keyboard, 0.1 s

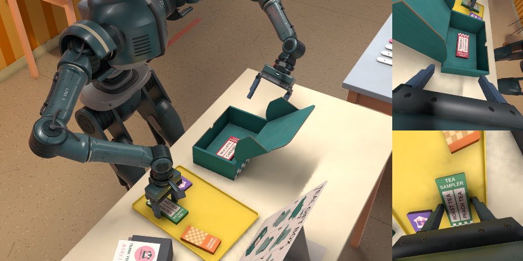R -128 1163 930, 0 100 1, -62 1 -78, 68. L 199 1060 1288, -48 73 -48, -78 -11 61, 104. Base. Camera 1179, -2 68 74, 100 3 0

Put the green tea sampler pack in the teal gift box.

R> w1 x3
